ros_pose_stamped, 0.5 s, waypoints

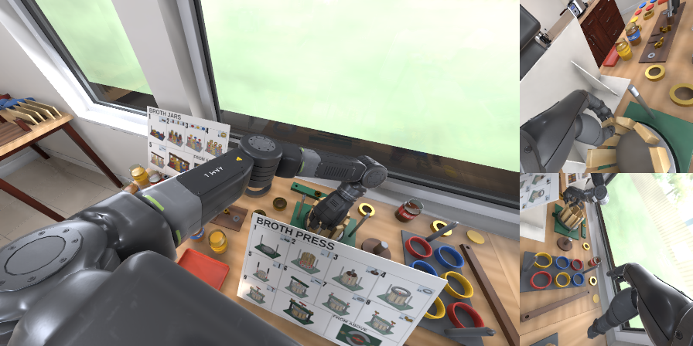R 402 -563 331, 24 -8 -97, 54 84 7, 96, tips 15 -12 123, 21 106 124, 4 106 125, -13 107 122, -28 104 102. L 404 -5 122, 0 1 -100, 88 -47 -1, 7, tips 16 -35 124, 24 -57 126, 7 -57 125, -10 -43 56, -22 -42 51. Base. Head 27 48. Camera 62 32 685, 59 31 -75, 46 -89 0
right_pose: {position: {x: 0.4023, y: -0.5635, z: 0.3313}, orientation: {x: 0.287, y: 0.950, z: -0.001, w: 0.127}}
right_gripper: {position: 0.0960}
right_thumb: {thumb_x: 0.0150, thumb_y: -0.0121, thumb_z: 0.1231}
right_index: {index_x: 0.0211, index_y: 0.1057, index_z: 0.1242}
right_middle: {middle_x: 0.0040, middle_y: 0.1063, middle_z: 0.1253}
right_ring: {ring_x: -0.0125, ring_y: 0.1067, ring_z: 0.1216}
right_little: {little_x: -0.0281, little_y: 0.1044, little_z: 0.1022}
left_pose: {position: {x: 0.4037, y: -0.0051, z: 0.1221}, orientation: {x: -0.859, y: -0.512, z: -0.001, w: 0.003}}
left_gripper: {position: 0.0072}
left_thumb: {thumb_x: 0.0157, thumb_y: -0.0348, thumb_z: 0.1242}
left_index: {index_x: 0.0239, index_y: -0.0565, index_z: 0.1259}
left_middle: {middle_x: 0.0070, middle_y: -0.0575, middle_z: 0.1251}
left_ring: {ring_x: -0.0099, ring_y: -0.0434, ring_z: 0.0557}
left_little: {little_x: -0.0217, little_y: -0.0417, little_z: 0.0509}
base: {forward: 0.0000, left: 0.0000, turn_left: 0.000}
head: {pan: 0.474, tilt: 0.839}

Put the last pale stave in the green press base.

right_pose: {position: {x: 0.4456, y: -0.5273, z: 0.2986}, orientation: {x: 0.259, y: 0.951, z: 0.015, w: 0.166}}
right_thumb: {thumb_x: 0.0149, thumb_y: -0.0120, thumb_z: 0.1231}
left_pose: {position: {x: 0.4038, y: -0.0051, z: 0.1212}, orientation: {x: -0.859, y: -0.512, z: 0.000, w: 0.003}}
left_gripper: {position: 0.0000}
left_thumb: {thumb_x: 0.0176, thumb_y: -0.0499, thumb_z: 0.1193}
left_index: {index_x: 0.0227, index_y: -0.0483, index_z: 0.1231}
left_middle: {middle_x: 0.0063, middle_y: -0.0514, middle_z: 0.1224}
left_ring: {ring_x: -0.0100, ring_y: -0.0437, ring_z: 0.0555}
left_little: {little_x: -0.0213, little_y: -0.0417, little_z: 0.0509}
base: {forward: 0.0001, left: 0.0001, turn_left: 0.000}
